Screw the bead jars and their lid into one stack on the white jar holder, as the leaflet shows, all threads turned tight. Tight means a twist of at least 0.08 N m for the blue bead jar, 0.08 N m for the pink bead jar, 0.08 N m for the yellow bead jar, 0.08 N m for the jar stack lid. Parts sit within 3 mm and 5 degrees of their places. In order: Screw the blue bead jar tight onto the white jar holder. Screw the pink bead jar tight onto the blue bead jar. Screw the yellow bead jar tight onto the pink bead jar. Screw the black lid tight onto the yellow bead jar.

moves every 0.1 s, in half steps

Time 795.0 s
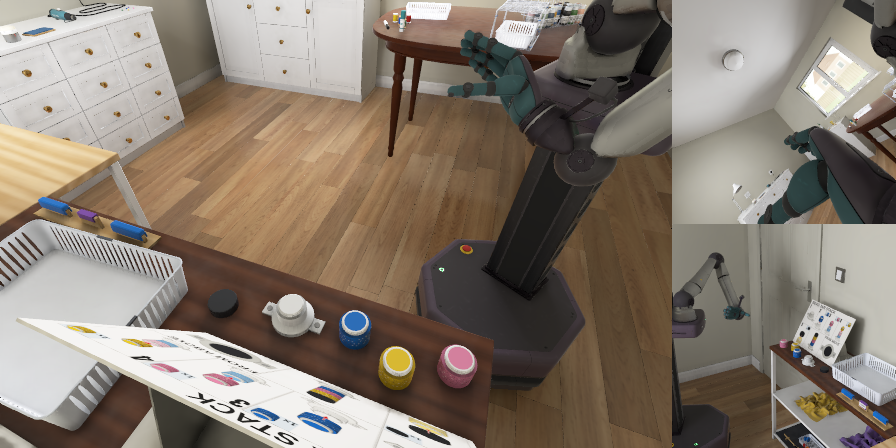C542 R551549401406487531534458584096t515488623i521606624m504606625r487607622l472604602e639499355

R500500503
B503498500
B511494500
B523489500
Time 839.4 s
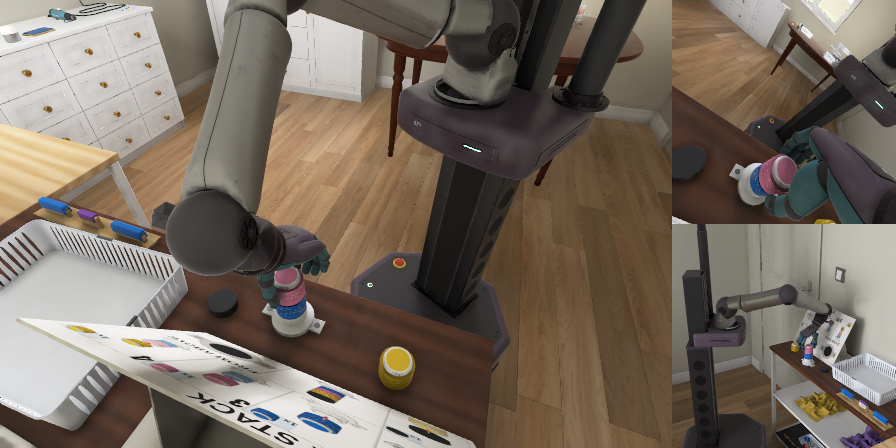C542 R480607335500600500542500591059t515509625i521584625m504584625r488584622l472586610e481515386

Rt500505500i500495500m500495500r500495500l500496500
Rt500504500i500495500m500495500r500495500l500497500
R499500502500502500500t499504500i500495500m500495500r500495500l500497500
Rt499499500i500495500m500495500r500495500l500497500
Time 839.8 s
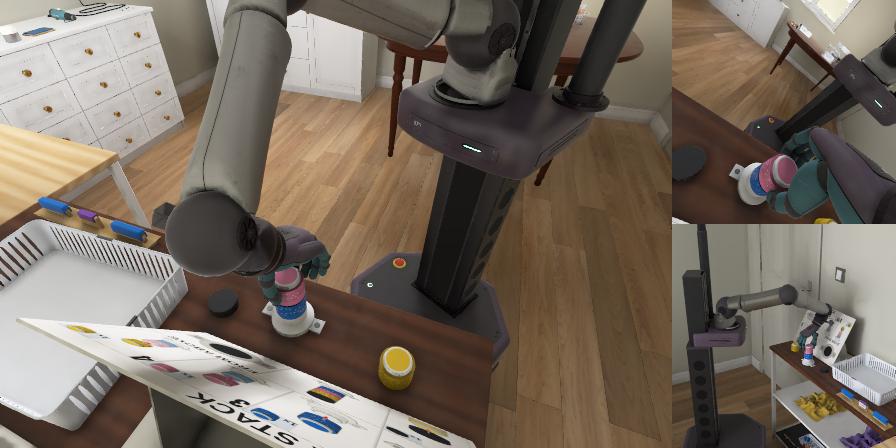C542 R480607335500600500543500590046t515515625i521577626m504576626r488576622l472580610e481515386

R500500503500502500500i500500499m500495500r500495500l500497500
R502500501500506500500t500505499i500497499m500499499r500495500l500493500
R500500500500518500500t501512498i500494499m500498499
R500500500500538500500t501518497i500491499m500496498
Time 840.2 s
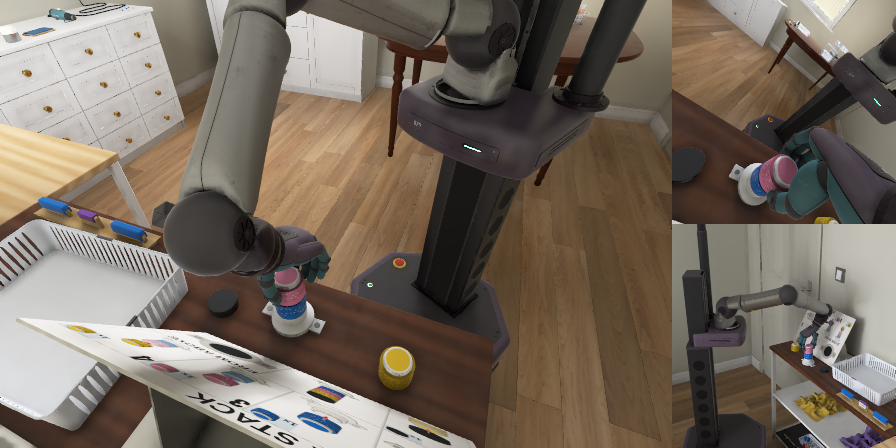C542 R480607335500600500545500589045t515515624i521576625m504575625r488570622l472574610e481516386

R500498503500570500500i500490499m500494499
R500498503499604502500t501517497i500489498m500493498r500499500l500499500e480512553
R500498503499630502500
R500500503500646500500
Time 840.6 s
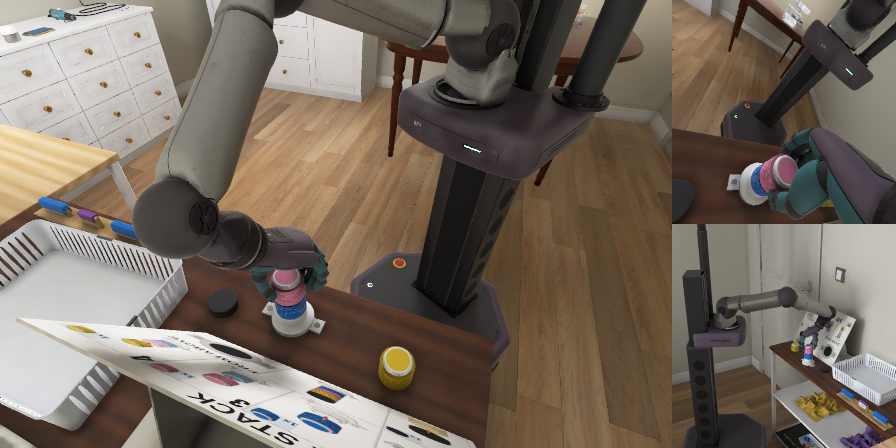C542 R480607335500600500580500560043t514516624i521575625m504574625r488569622l472571610e479517392

R502498501498654499500
R502498501498658499500
R502498501498658499500
R500498503498658499500
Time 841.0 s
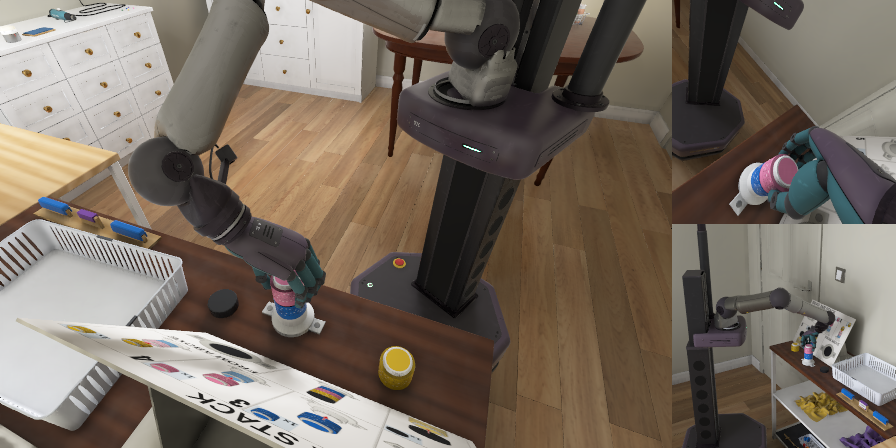C542 R480607335499600500598501482043t514516624i522575625m504574625r488569622l472571610e477513409

R500498503498658499500
R502498501498658499500t503518497i499490499m501494499
R503498502498658499500
R503500502498658499500
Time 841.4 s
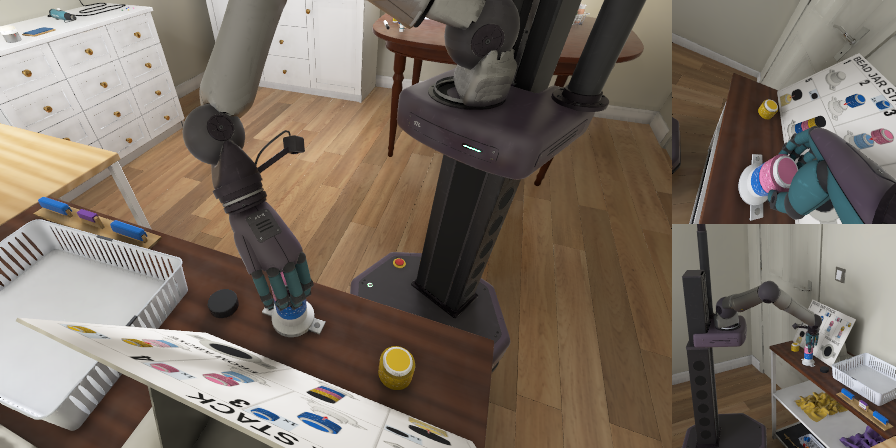C542 R480607335500600501553501415043t514516624i521575625m504574625r488569622l472571610e483502423

R506500502498658499500
R506500502500658500500
R506500502500658500500
R505500504500652503500e608406321
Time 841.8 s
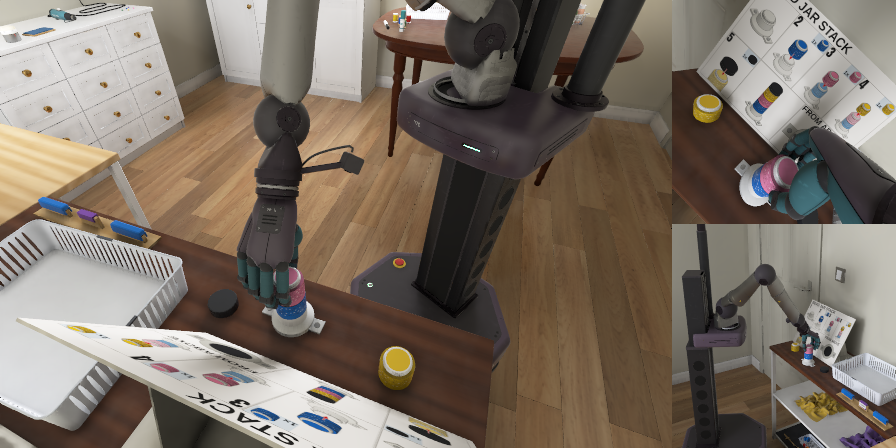C542 R480607335502600500482501402043t513516624i521574625m504574625r488569622l472571610e494484412

R504498505502624504500t506518497
R502498507502592504500
R504500505502564504500
R505500504502548501500
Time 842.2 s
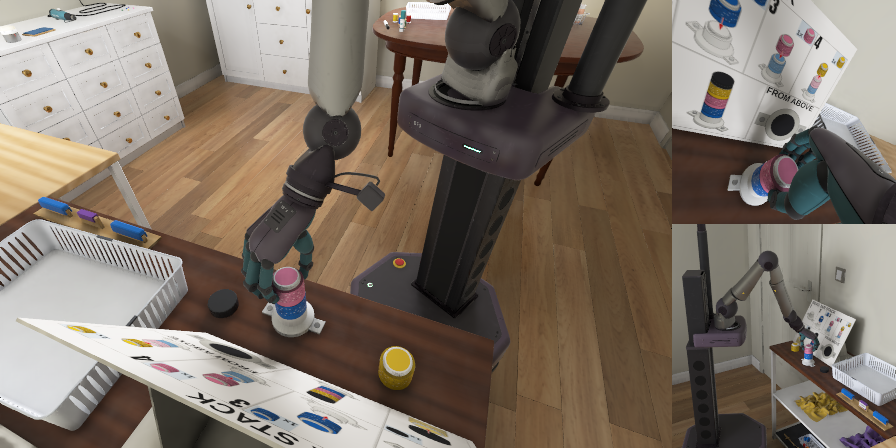C542 R480607335500600499423500436043t515516624i521575626m504574625r488569622l472571610e506476392

R506500502502542501500
R506500502503542500500
R506500502503542500500e527498458
R504500501500554500500
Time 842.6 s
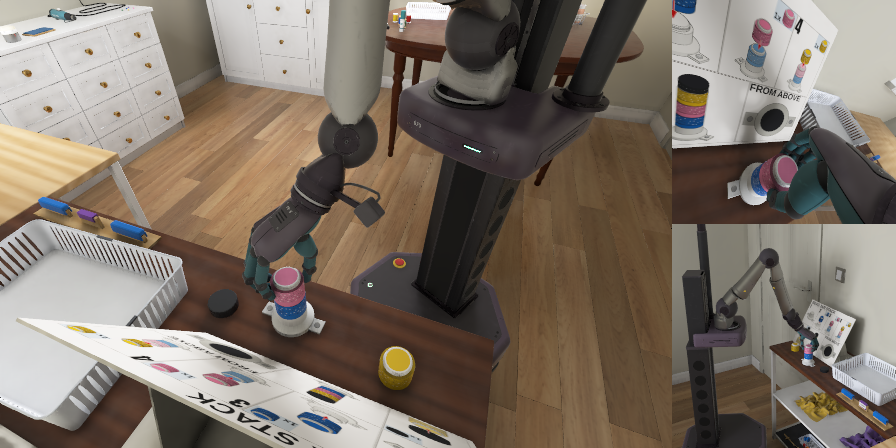C542 R480607335500600499412500453043t516517624i521576626m504574625r488569622l472571610e512475384

R503500500500578500500e520510450
R503500500500602500500
R503500500501626498500e503530440
R504500501501640498500
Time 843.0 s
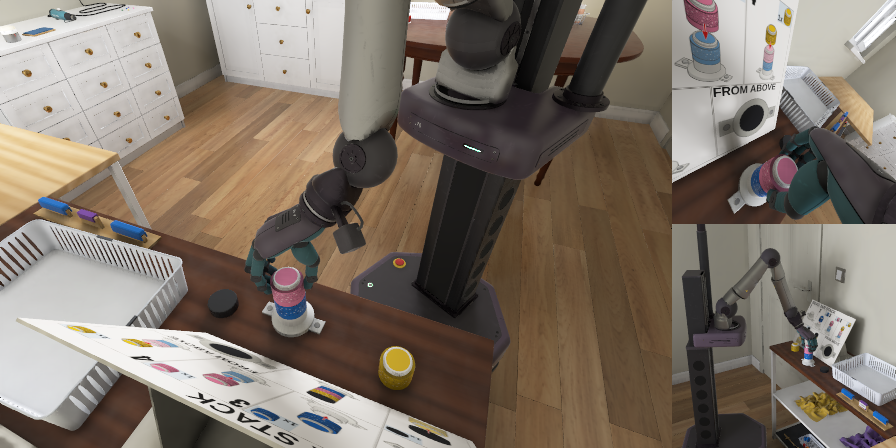C542 R479607335499600499400499501043t516516624i521574626m504573625r488569622l472571610e514477377

R504500501502650497500
R506500502502656497500t503519497m500496499
R507500500502658497500e456570462
R506500499502658497500
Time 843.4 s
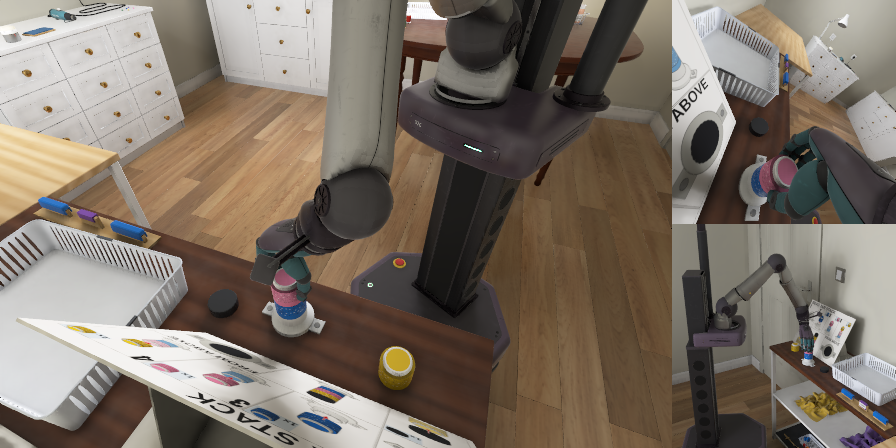C542 R480607335499600499432500573043t515516624i521574626m504573625r488569622l472571610e510485369

R504500501501656498500
R504500501500654497500
R503500500500646497500e435564516
R502500501500634497500e419566544
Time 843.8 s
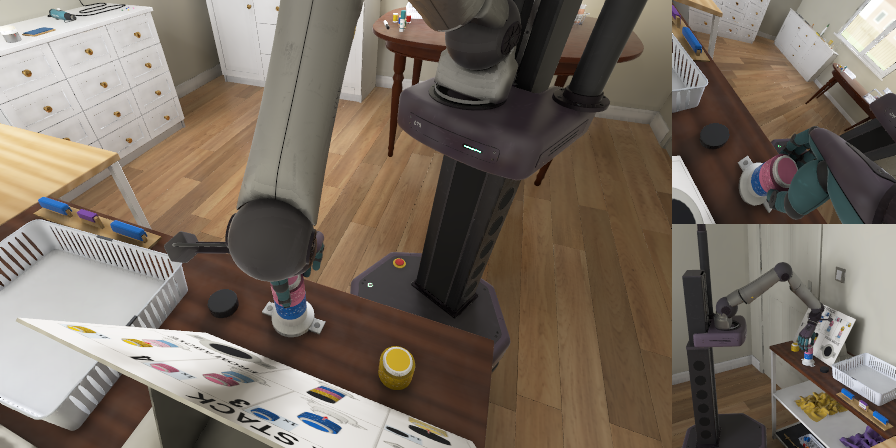C542 R480607335499600500498500600043t516516624i521575626m504574625r488569622l472571610e502495367

R502500501500616497500e412566567
R500500503498600499500e415562579
R500500503498588499500e425558579
R502498501498578499500e437552577
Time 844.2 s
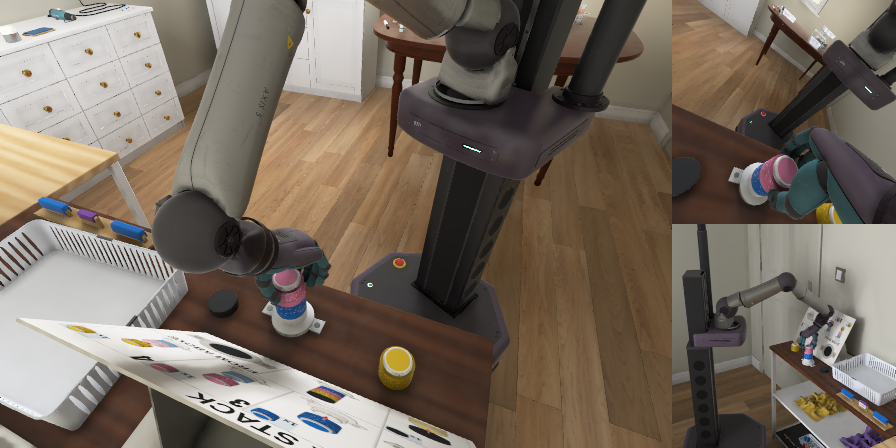C542 R480608335500600500557500582043t514517624i521575626m504574625r488569622l472571610e490504378

R502498501500562500500e449546567
R502498501500546500500e462538554
R500498503500528500500t509517498i498489498m500494499
hold
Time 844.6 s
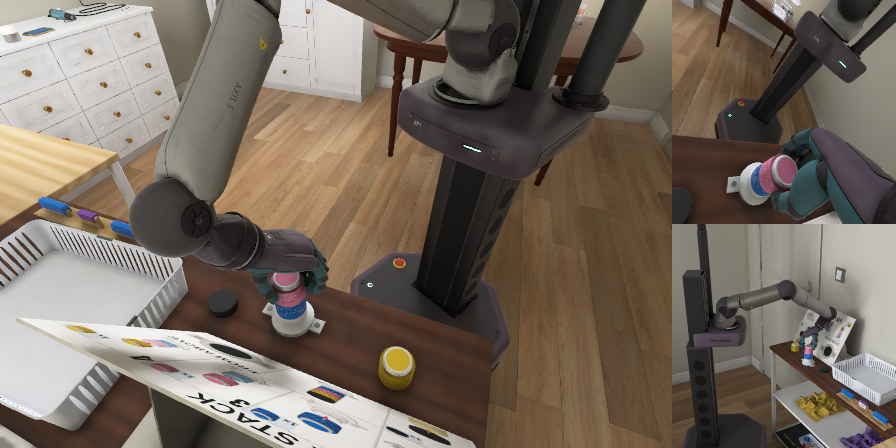C542 R481608335500600500581500559042t510517624i522575626m504574625r488569622l472571610e483510387

Rt512517498
hold
Rt513518497
hold
Rt510513498i499492498m500497499
Rt503504500i499497500m500499500e495508506
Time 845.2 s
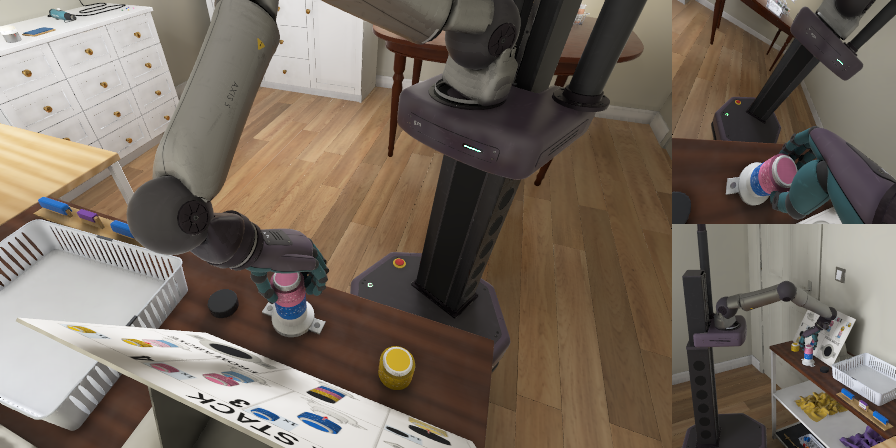C542 R481608335500600500582500557043t511517624i522575625m504573626r488569622l472571610e482511388

Rt500499500i500501500m500501500r500501500l500501500
R499498504500500500500t500497500i500503500m500503500r500504500l500504500e492516511
Rt500495500i500505500m500505500r500506500l500506500e492516511
R499500502500498500500t503485500i500516500m500517500r500521500l501517500
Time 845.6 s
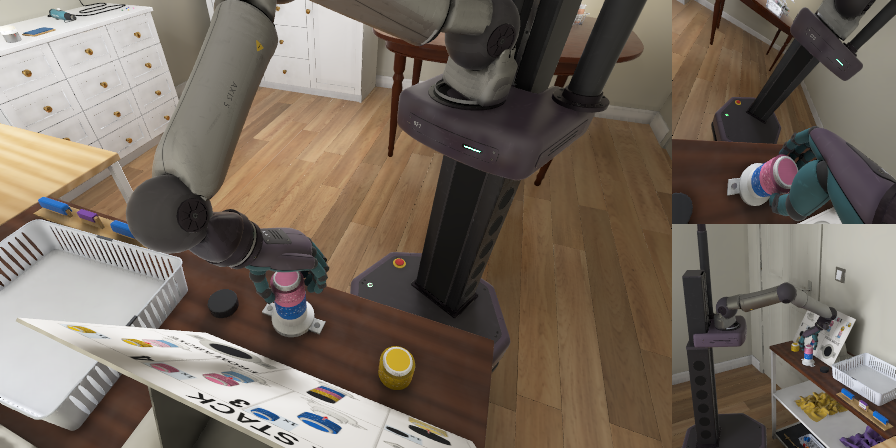C542 R480607335500600500582500557049t510513624i521578626m504577626r488572622l472575610e481512389

R500498500t504484500i500517500m500518500r500520500l500519498
R502490501t504489500i500512499m500513499r500516500l501513497
R503478500t502497500r500507499l500507497
R506462499499494502500t501500500
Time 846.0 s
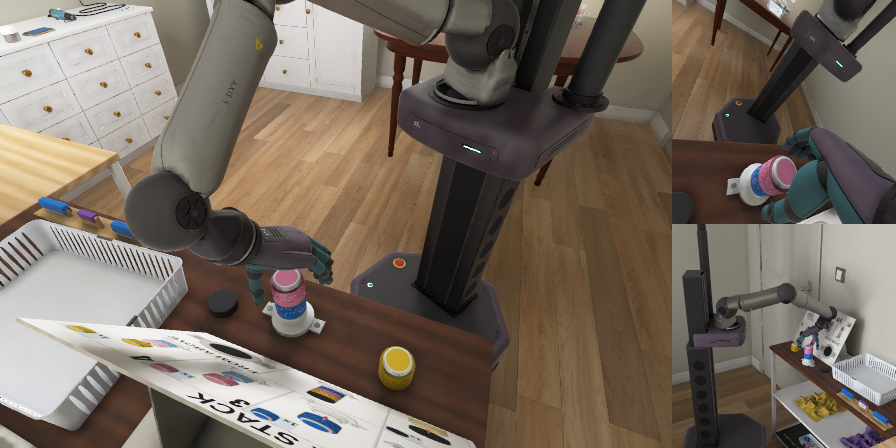C542 R480607335500600500582500558081t514498624i522595625m504594625r488593622l473594607e481513390

R511450498500484500500i499500500
R522448494500460500500r500501500l500499500
R536454489502434501500
R550472483506406509500l500498501e541460438
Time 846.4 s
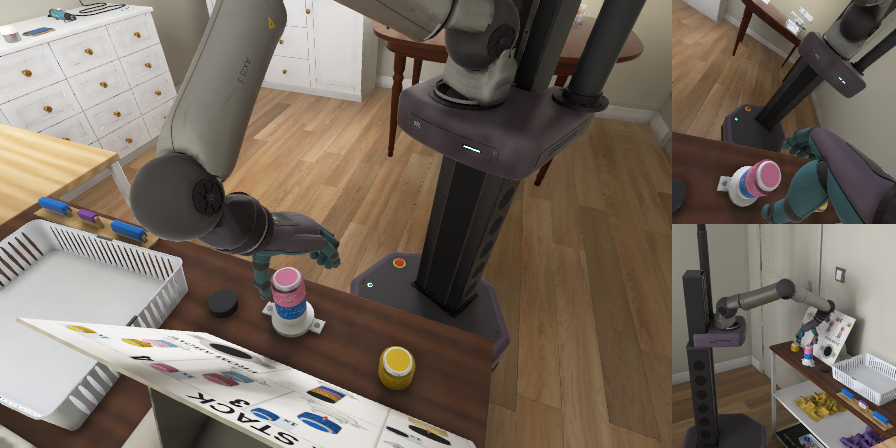C542 R484599334500600500567500574081t515499624i521595625m504594625r488595621l472594607e483508388

R560488480510386520500e556454419
R568500479514376535500
R570508480511374548500l500501500
R570512483505374559500
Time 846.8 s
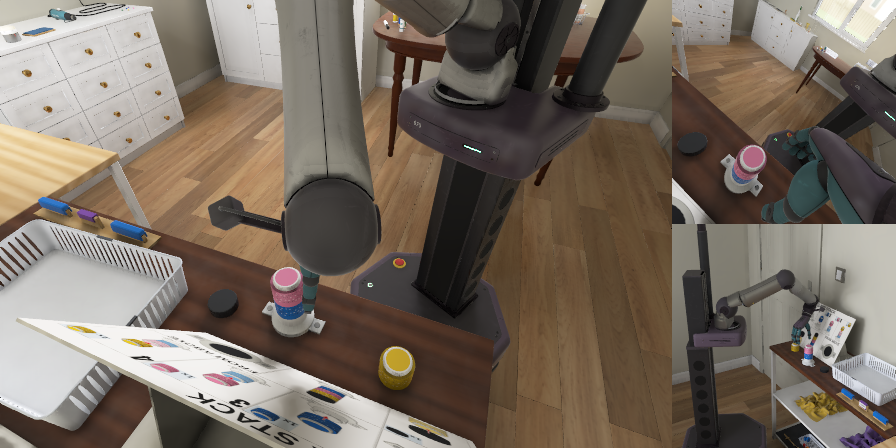C542 R493599331481598501509501600081t515499624i521595625m504594625r488595621l472595607e493500376

R569516485495376564500l500502499
R567520488482376564500e580456440
R564522491474374558500e571468449
R562526491468372546500e552480461
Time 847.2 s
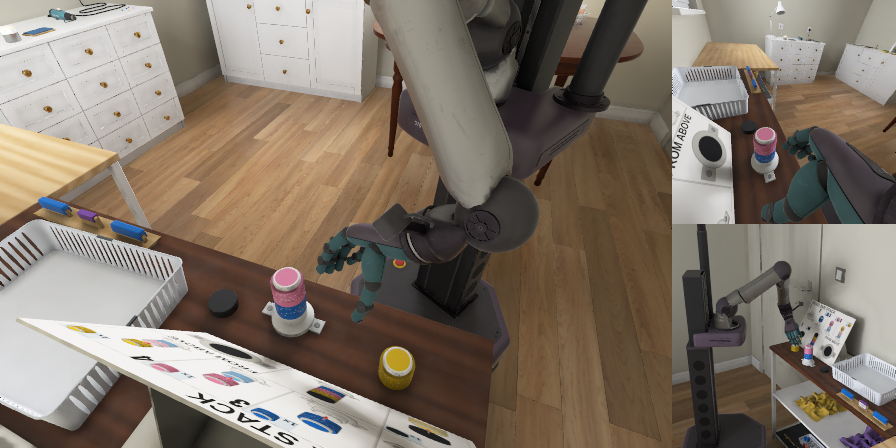C542 R501602327457586471444500583081t515499624i521595625m504594625r488595621l473593608e505493366

R560528490469368532500e533492472
R557530488475368516500e514496488
R554532488485368506500e520488493
R548532489492376501500e510488503
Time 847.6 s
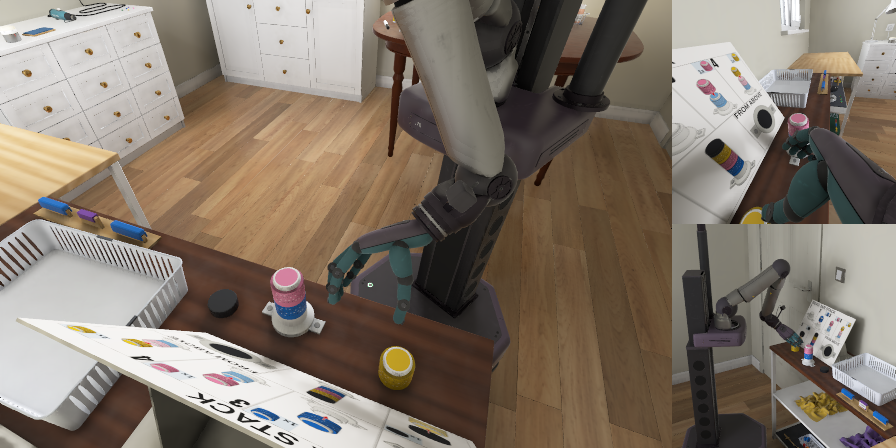C542 R509605324477576440407500536081t515499624i521595625m504594625r488595621l473593608e510491362

R544532491498384499500e491494516
R534528495501406498500e474504525
R524522498501430498500e468508526
R512514501500456500500
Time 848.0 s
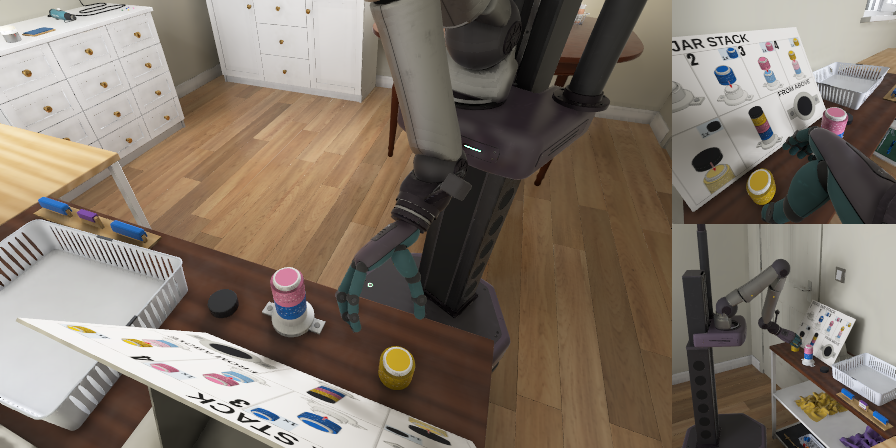C542 R517611322514576437402500478081t515499624i521595625m504594625r488595621l473593608e508491365

hold
hold
hold
hold
hold
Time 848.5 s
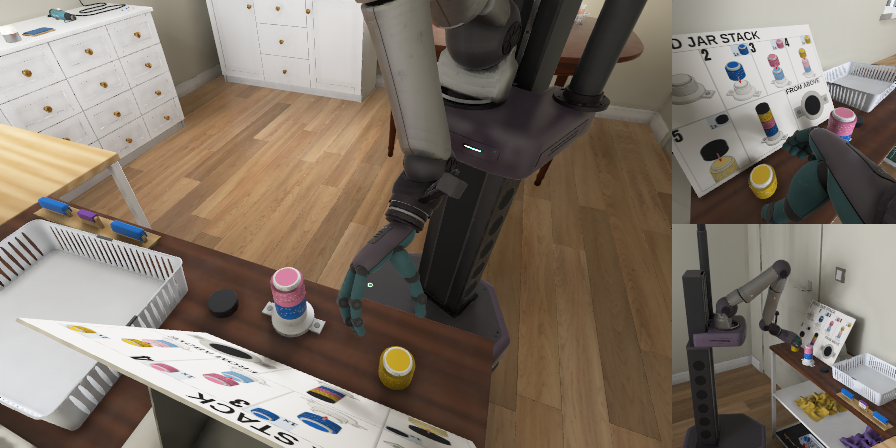C542 R517611322518576438404500472081t515499624i521595625m504594625r488595621l473593608e506491366

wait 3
R500498500
hold
hold
R499498502
R499498502
hold
hold
R501506496t500504500i500496500m500496500r500496500l500496501
R504516488t500505500i500494500m500495500r500494500l500494501
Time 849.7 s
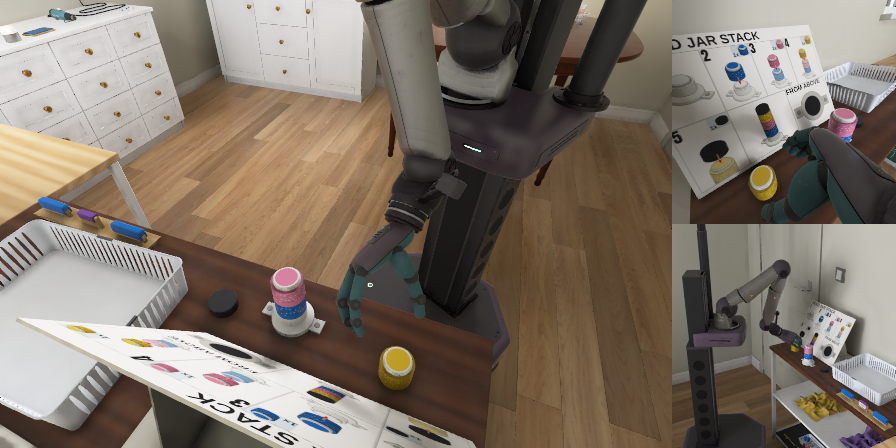C542 R517611322518576438404500472079t515500624i521594625m504593625r488594621l473591608e506491366

R508534473t500505500i500494500m500495500l499495501
R512546461t500505500i500494500m500495500r500494500l499499499
R514554455t500505500i500494500m500495500r500495500l499502499
R514554458t500505500i501494500m500495500r500495500l499503498
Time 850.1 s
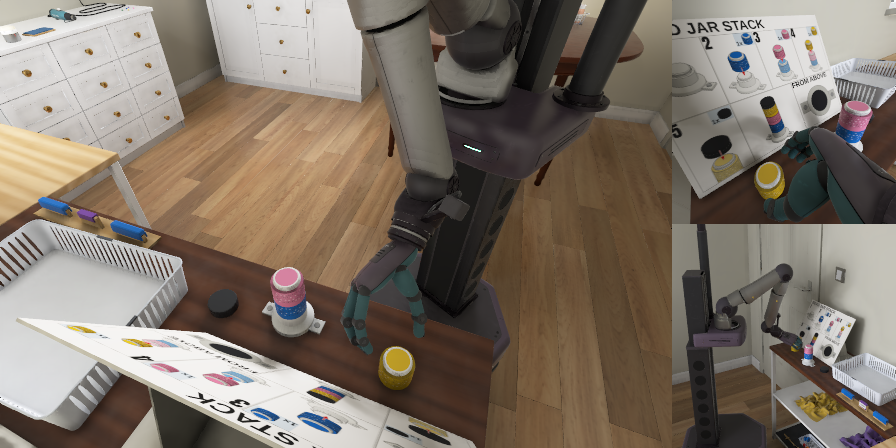C542 R518616318519576438404500472066t515505624i520586625m504587625r488587621l473582611e506498361

R511544466t500505500i501495500m500495500r500495500l499504498
R507530478t500505500i500495500m500495500r500495500l499504498
R504516488t500505500i500495500m500495500r500495500l499508498
Rt500505500i500495500m500495500r500495500
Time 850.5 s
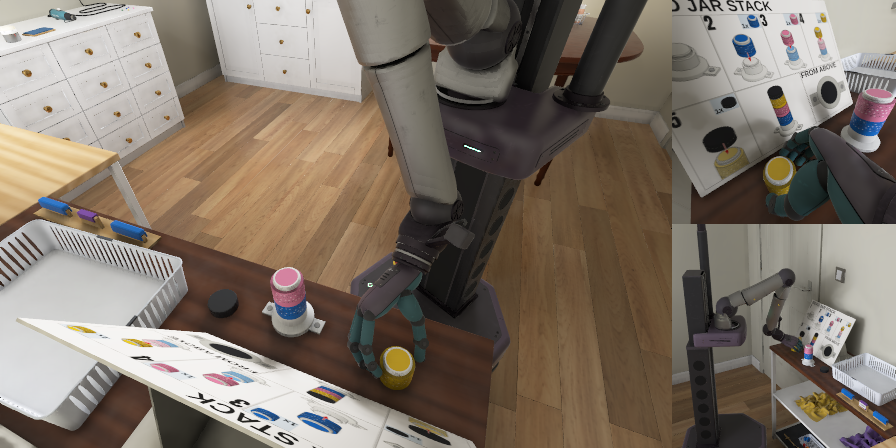C542 R520623312518576438404500472052t515512624i521579625m504580625r488580621l473584611e506504356

Rt500504500i500495500m500495500r500495500
Rt500504500i500495500m500495500r500495500
Rt500499500i500501500m500495500r500495500
Rt500501500i500499500m499500500r500495500
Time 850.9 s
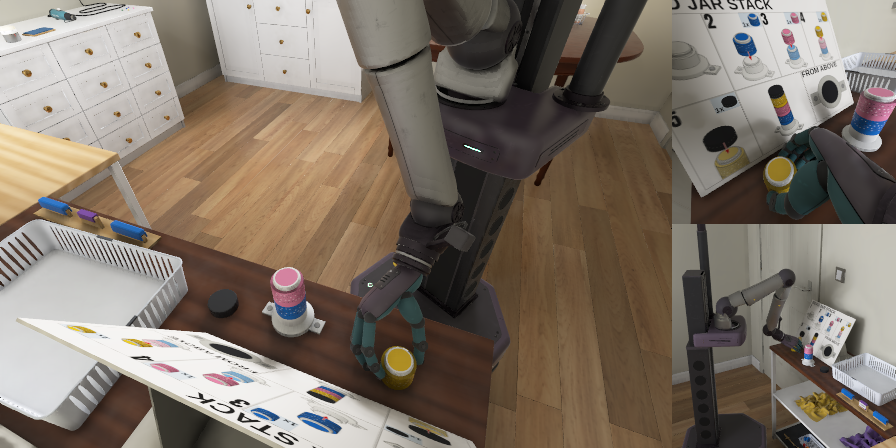C542 R520624312518576438404500472046t515514624i521575625m504576625r488575621l472590609e506505356

Rt501508499i500496499m500500499
Rt501516498i500492499m500498499
Rt501519497i499491499m501496499
Rt501517497
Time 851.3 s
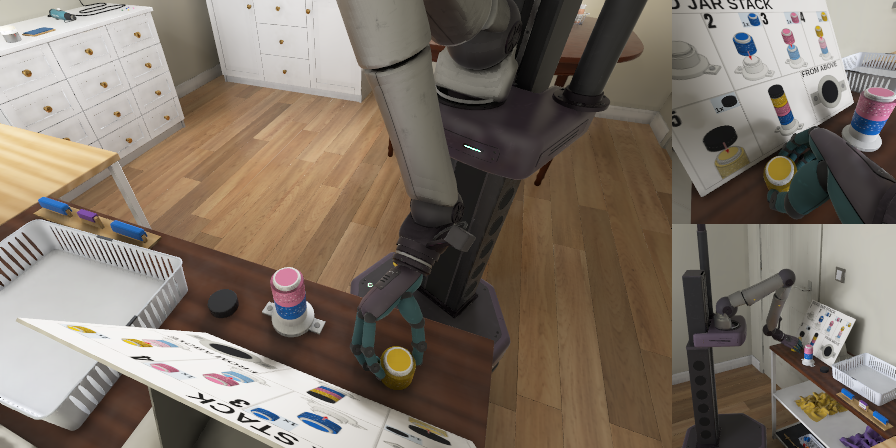C542 R520624312518576438404500472044t515517624i521576625m504576625r488571621l472590609e506505356

Rt501517497i499489498m500494499r500499500
hold
hold
R500490503
R498476503500498500500
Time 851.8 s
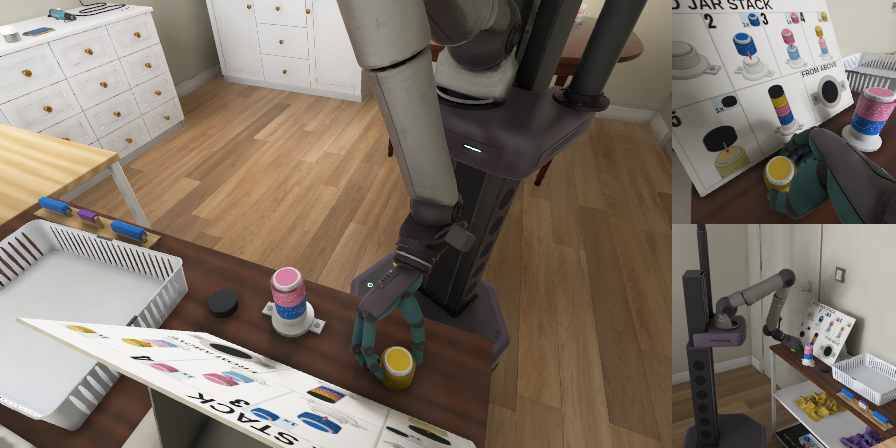C542 R520623312518576438404500472044t515517624i521576625m504576625r488570621l472590609e506505356

R494446505500494500500
R484418511500488500500
R468388523497480500500
R448372536497474500500
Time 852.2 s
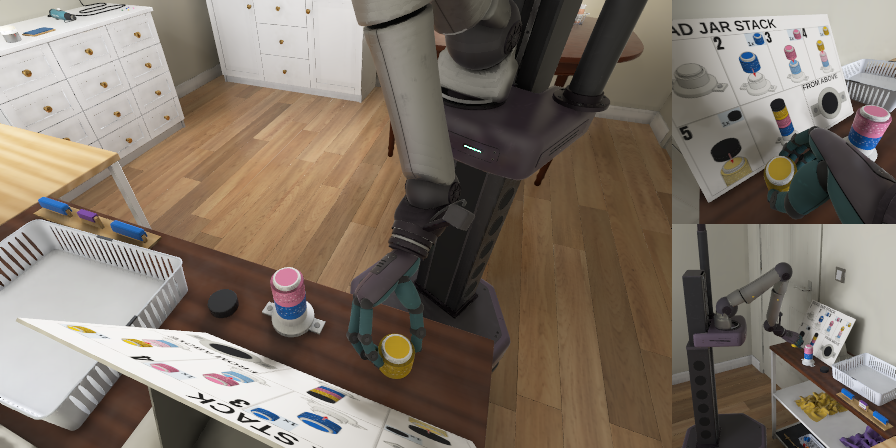C542 R518613312522576439406500467044t515517624i521576625m504576625r488570621l472590609e507493363

R420372553498468499500
R401384568500466500500
R389408577502466501500
R384432581502468501500
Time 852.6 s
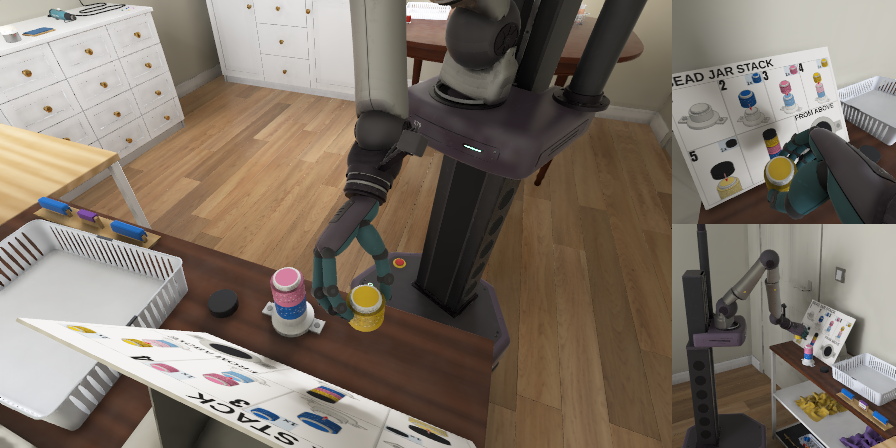C542 R508596319531575441411500454044t515517624i521576625m504576625r488570621l472590609e508474391

R385452579502470501500
R387466577500472503500e471510651
R391474575500474503500e479514612
R392480574500476503500e489510564
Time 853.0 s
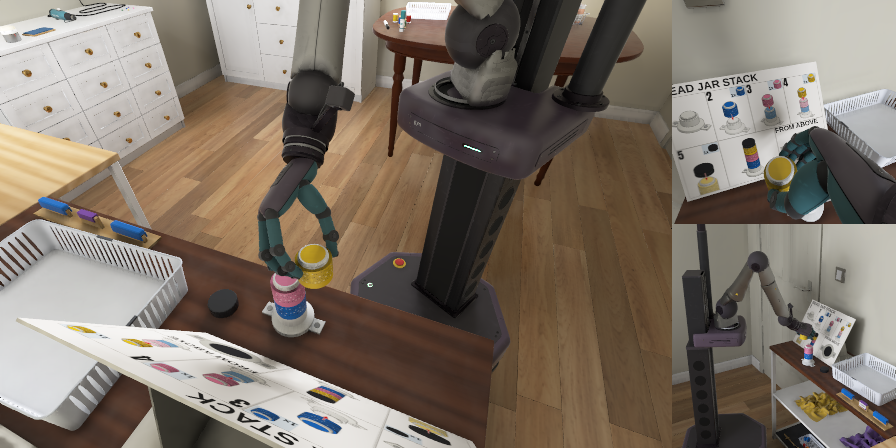C542 R488588332540575448421500439044t515517624i521576625m504576625r488570621l472590609e504474415

R392486574502474501500e490510527
R403492569502476501500
R423496559503478500500t500516497i500489498
R449500544
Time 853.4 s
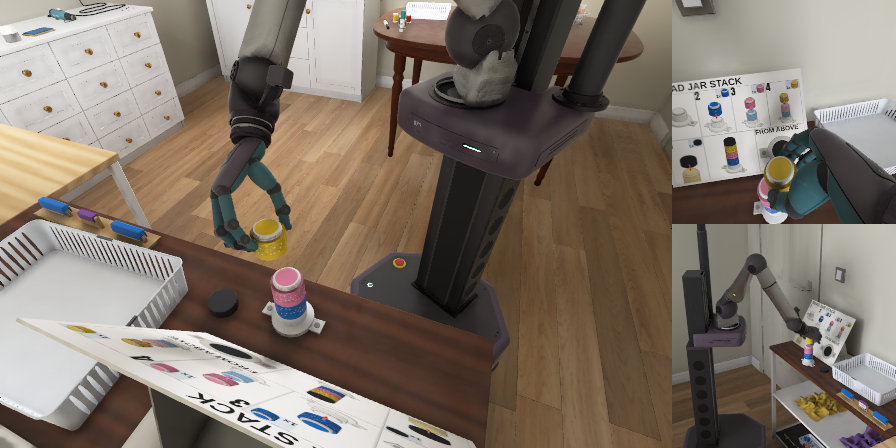C542 R472586342546576453429499429044t515517624i521576625m504576625r488570621l472590609e502475419

R474498525
R490500510500496500500
hold
hold
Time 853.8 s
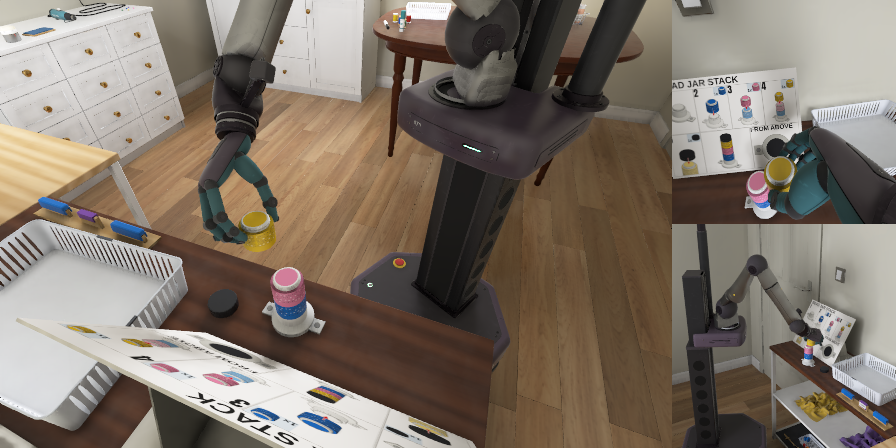C542 R469586345548576455432500427044t514517624i521575625m504576625r488570621l472590609e501476418

hold
R502498501
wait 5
R503498500
hold
hold
R509502494
R517506488
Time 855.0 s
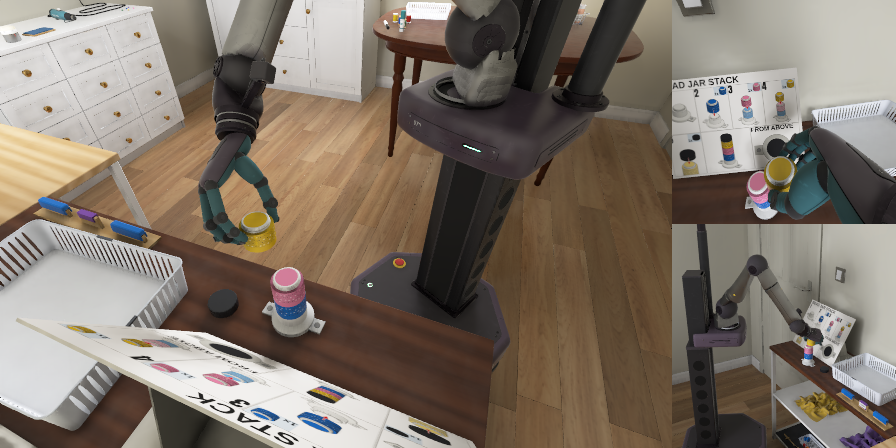C542 R469586345548576455432500427044t514517624i521575625m504576625r488570621l472590609e501476418

R530514473
R542522461502500501500
R548528453503500500500e484514491
R548530453
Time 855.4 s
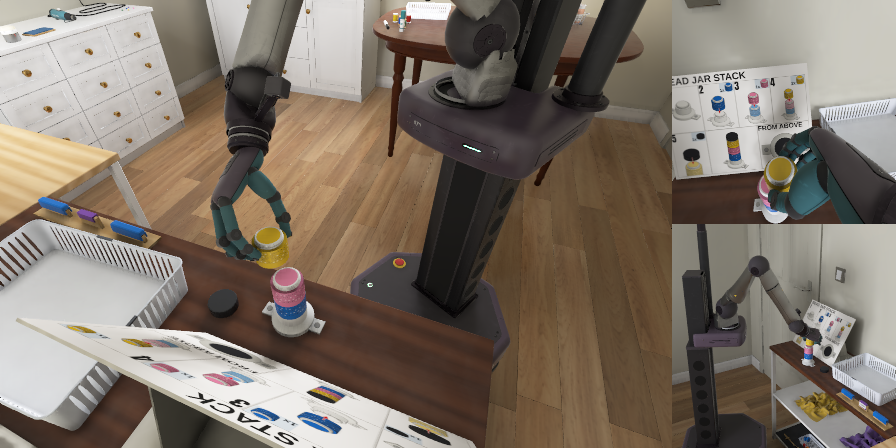C542 R474589340547576456432500427044t514517624i521575625m504576625r488570621l472590609e500477417

R539530464
R528528476t502516497
R515526486
R508524496
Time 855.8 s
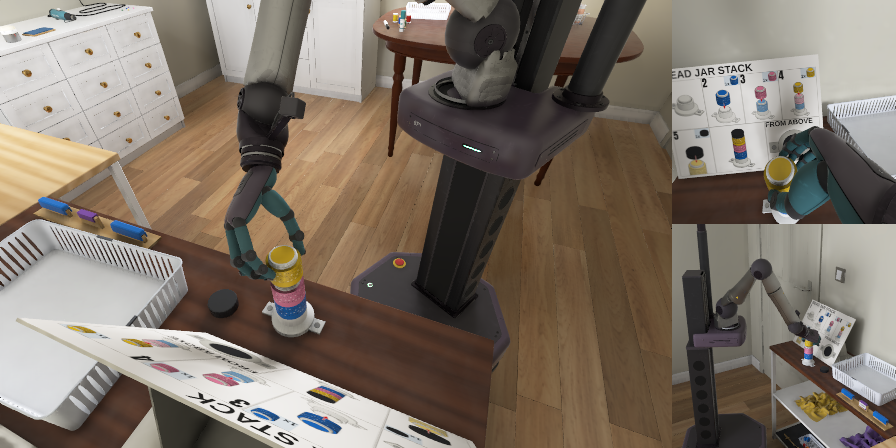C542 R479595335548576457432501427044t514517624i521575625m504576625r488570621l472590609e497481416

R503518500
R502512501499502502500
R502506501499512502500
R503502502500526500500r500498500
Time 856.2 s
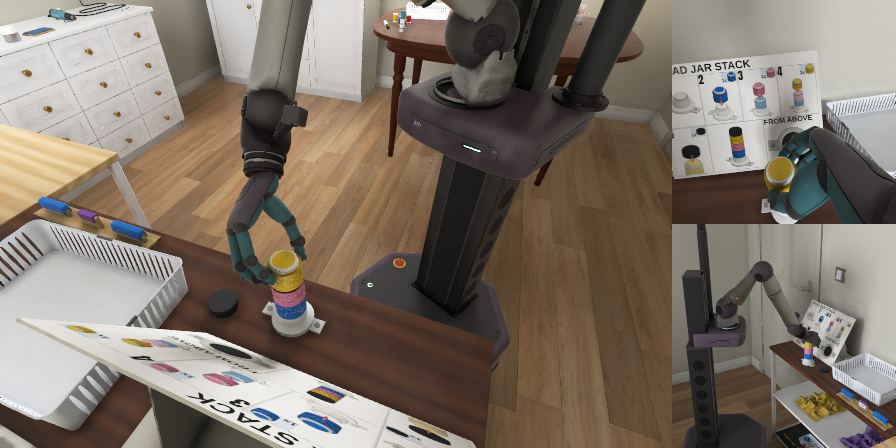C542 R479597335547576456431500428044t514516624i521575625m504576625r488570621l472590609e495483417

R506500502500540500500
R508500503500550500500e520478477
R509502504500554500500e529468442
R510502503501560498500e539462412
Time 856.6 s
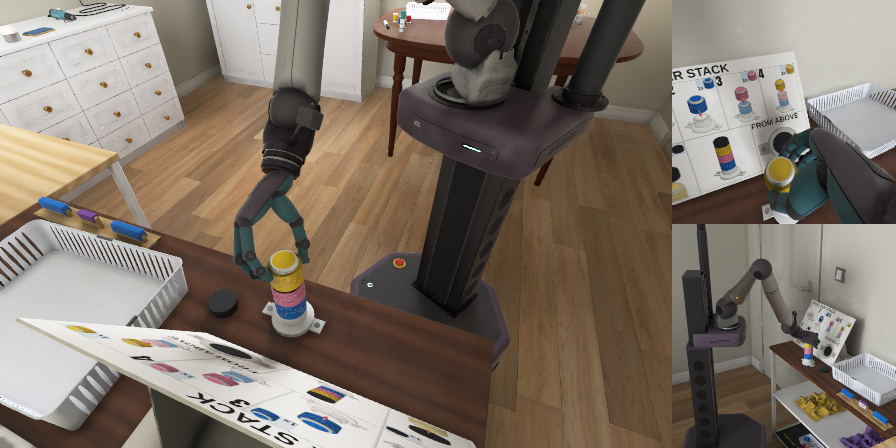C542 R479597335536576446416501445044t514516624i521575625m504575625r488569621l472590609e497480416

R510502503503568500500
R512502504503576500500
R512502504502582501500t504517498
R512502504502588501500
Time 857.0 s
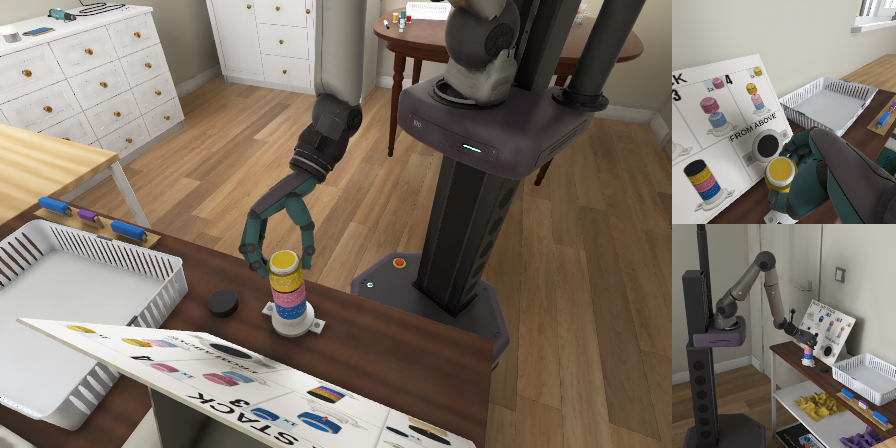C542 R479597335511576436401501485044t514516624i521575625m504576625r488569622l472590609e504475400

R513502502502592501500
R513502502502596501500
R513502500502598501500
R513502500502600501500
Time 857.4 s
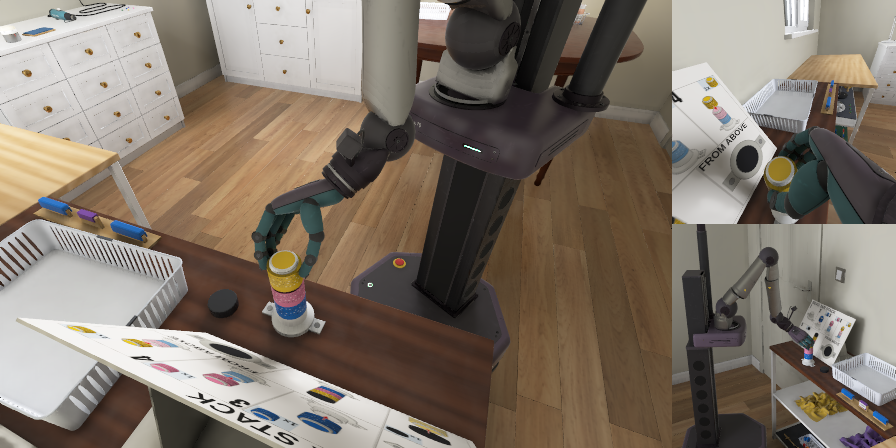C542 R480597336478576439406501535044t515516624i521575625m504575625r488569621l472590609e514474381

R512502497502604501500e546520412
R514502495501610498500e528530423
R513502492501616498500e510542430
R512502491500620497500e494552435
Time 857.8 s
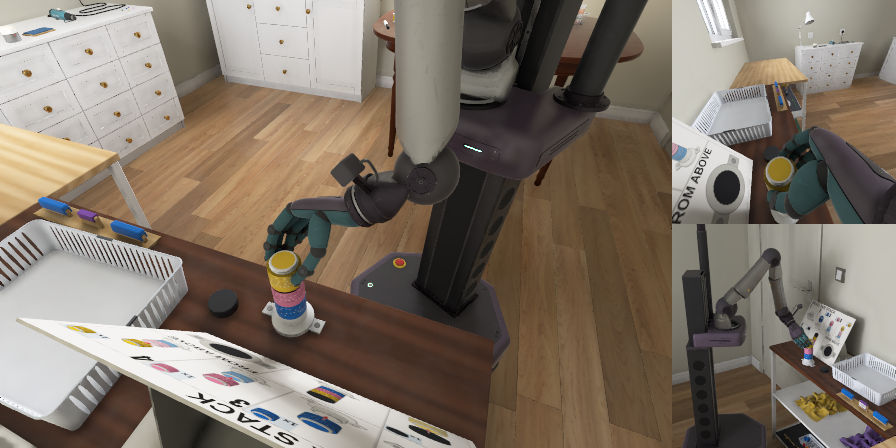C542 R480597336451576457434500575044t515516624i521575625m504575625r488568621l472590609e520478369

R511502488501622498500
R511502488500624497500
R508502489501622498500
R506502489498614499500
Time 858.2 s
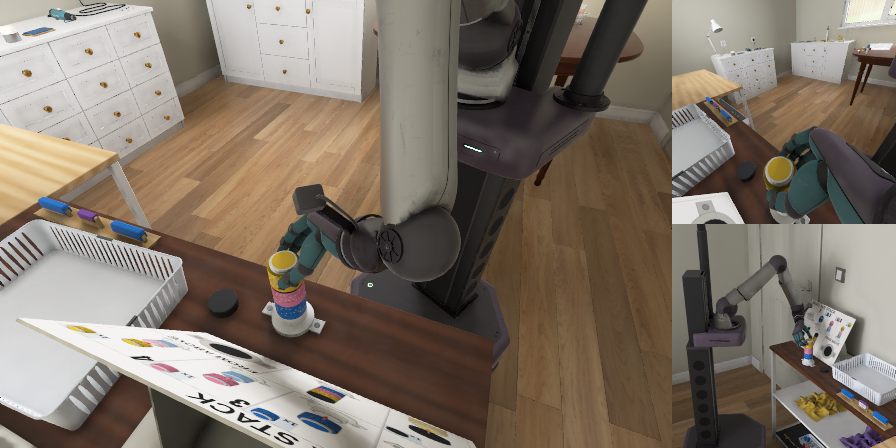C542 R481597335436577500501501600044t516516624i521575625m504575625r488568621l472590609e517487360

R503502490500594500500
R502500494500570500500t500518497
R502500497500542500500
hold
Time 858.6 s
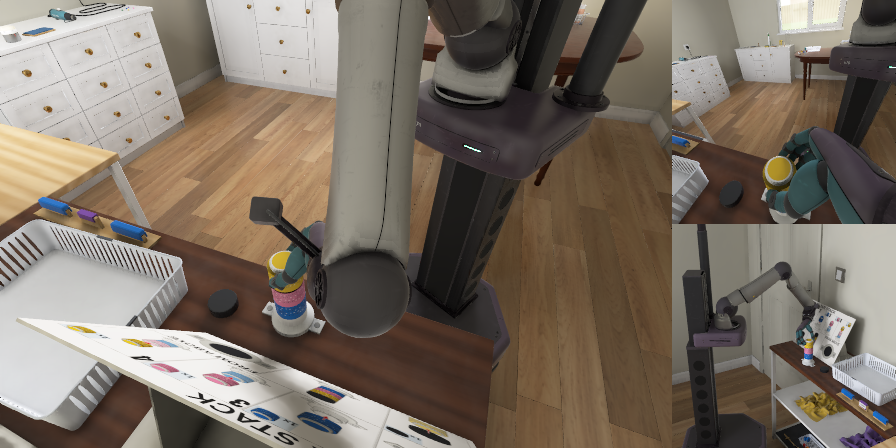C542 R481597335440577523537500593044t516516624i521575625m504575625r488568621l472590609e512496356

R502500501
hold
hold
R500498503t498518497
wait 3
R502500501t498515498i499492499m501496499
Rt499506500i500497500m500498500
Rt500499500i500501500m500501500r500501500l500501500
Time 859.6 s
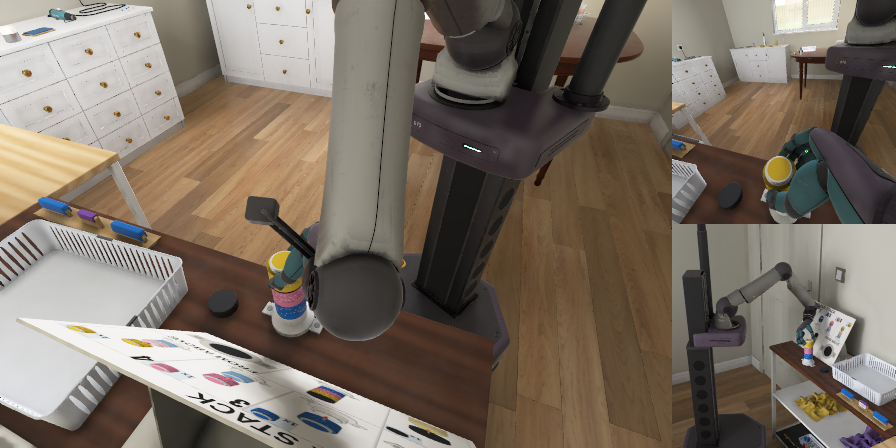C542 R481597335441577524538500592045t516515625i521575625m504575625r488568621l472590609e512497356

Rt500497500i500503500m500503500r500503500l500503499
R502500501500498500500t500496500i500504500m500505500r500505500l500505498
R500500503500496500500t499494500i500507500m500508500r500512500
R499498504498484496500t499496500m500506500r500513500l500501500
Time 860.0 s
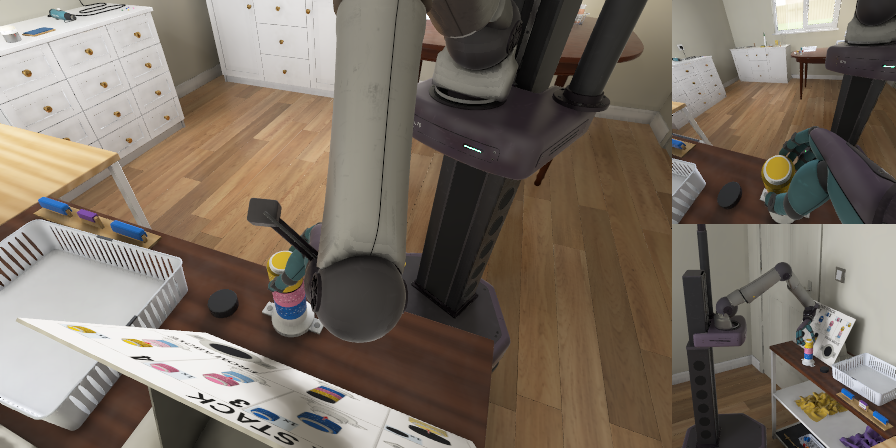C542 R481598335441577524538500593054t516511625i522580625m504580625r488574622l473594608e512497356

R498498506496468489500t499499500r500510500l500497501
R496496509495438476500l500495502
R496496512496408465500i499500500l500494501
R493496512501382456500
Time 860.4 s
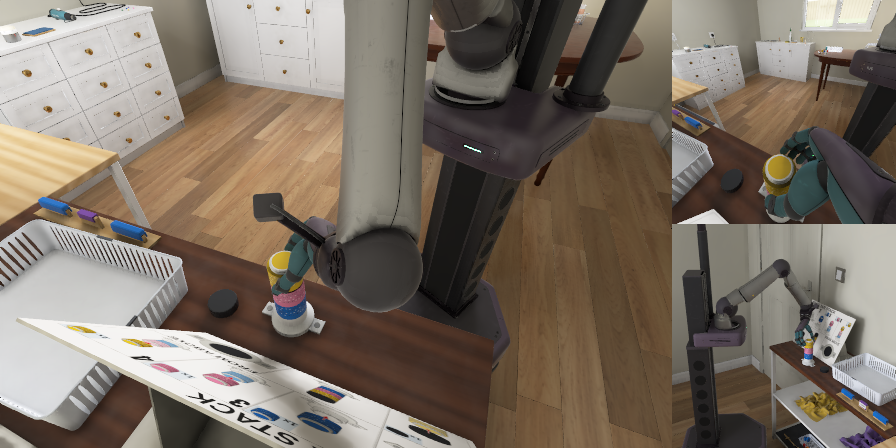C542 R481598335443581511520500598059t515510625i522584625m504584625r488584622l472590609e513491360

R492496511507366450500
R492496507516360452500
R492496504525358454500
R494498501534356461500
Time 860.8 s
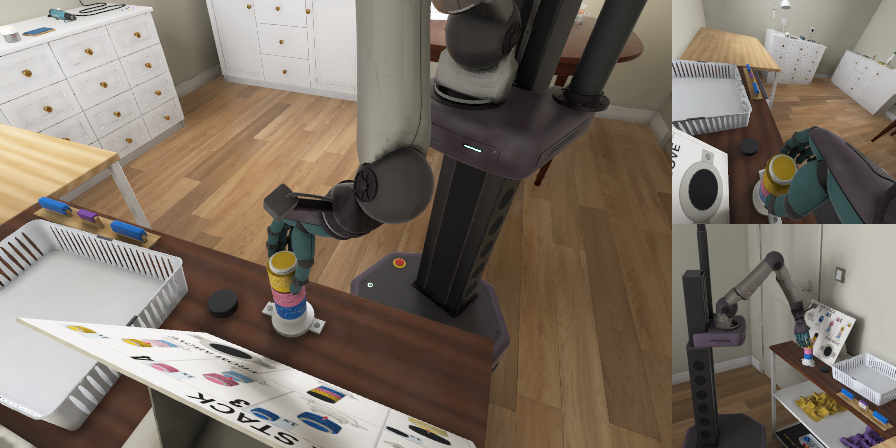C542 R480598335468593483452500588059t515510625i521583625m504584625r488584622l473587609e512479374

R496498499541356468500
R497500498543354480500
R497498498538354489500
R498498499528352499500
